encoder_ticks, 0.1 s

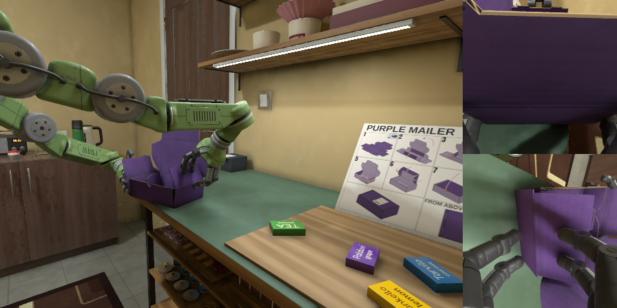R joints 6 30 33 28 86 -132 -60, 587 -106 931, -19 61 -77, -22 74 64, 42, tips 19 -29 146, 18 29 147, -18 29 147, -18 -29 146. L joints 22 0 40 27 113 -111 13, 522 112 876, 26 -94 -21, -96 -26 0, 126, tips 18 90 134, 18 -86 139, -18 -72 145, -18 77 143. Torso joints 762. Base. Camera 160 -803 1136, 63 76 -16, 77 -64 1
2120,2386,2418,2366,3022,546,1366,42,19,-29,146,18,29,147,-18,29,147,-18,-29,146,2298,2048,2508,2353,3328,781,2191,126,18,90,134,18,-86,139,-18,-72,145,-18,77,143,762,0,0,2048

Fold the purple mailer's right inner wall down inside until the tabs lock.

2086,2333,2456,2406,2990,563,1390,42,19,-29,146,18,29,147,-18,29,147,-18,-29,147,2298,2050,2506,2351,3328,781,2190,126,18,89,134,18,-83,141,-18,-37,151,-18,36,151,762,0,0,2048
